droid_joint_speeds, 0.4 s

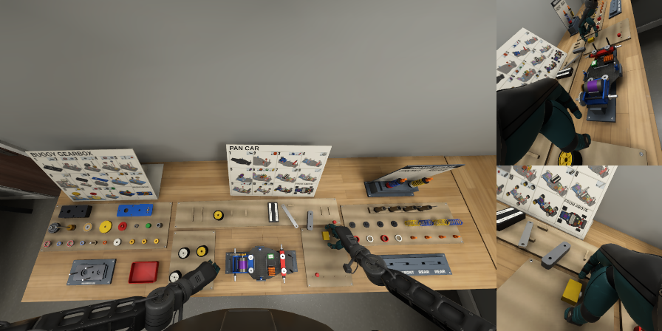R joints -48 66 -21 106 -60 -14 130, 209 -363 22, 0 24 -97, 100 1 0, 36, tips 15 11 124, 15 82 125, 6 43 74, -10 40 66. L joints -18 69 -73 135 -33 -36 51, 80 145 111, 0 1 -100, -58 81 1, 17, tips 15 -24 124, 15 -70 125, 6 -43 74, -10 -40 66. Torso joints 657. Base. Head 0 69. Camera 216 0 887, 36 0 -93, 0 -100 0

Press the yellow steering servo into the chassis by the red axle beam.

[0.06, -0.06, -0.04, -0.05, 0.00, 0.02, -0.04, 0.72, 0.000, 0.012, 0.000, 0.000, -0.017, 0.000, 0.000, 0.000, 0.000, 0.000, 0.000, 0.000, 0.00, 0.00, 0.00, 0.00, 0.00, 0.00, 0.00, 0.82, 0.000, 0.000, 0.000, 0.000, 0.000, 0.000, 0.000, 0.000, 0.000, 0.000, 0.000, 0.000, 0.000, 0.000, 0.000, 0.000, 0.00, 0.00]
